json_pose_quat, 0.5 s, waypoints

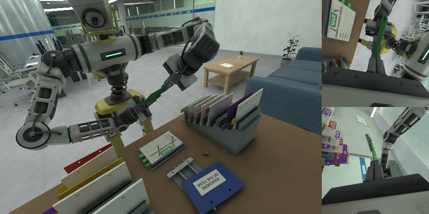R 327 71 257, 31 83 47, -68 -15 72, 1. L 384 76 312, -69 -18 -70, -68 -14 72, 1. Base. Camera 795 -216 544, -71 45 -54, 59 80 -11
{"right": {"position": [0.327, 0.071, 0.257], "rotation": [0.405, -0.068, 0.511, 0.755], "gripper": 0.001}, "left": {"position": [0.384, 0.076, 0.312], "rotation": [0.313, 0.720, -0.574, -0.232], "gripper": 0.001}, "base": [0.000, 0.000, 0.000]}

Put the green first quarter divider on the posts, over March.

{"right": {"position": [0.326, 0.070, 0.256], "rotation": [0.405, -0.067, 0.512, 0.754], "gripper": 0.000}, "left": {"rotation": [0.313, 0.720, -0.575, -0.232], "gripper": 0.030}}
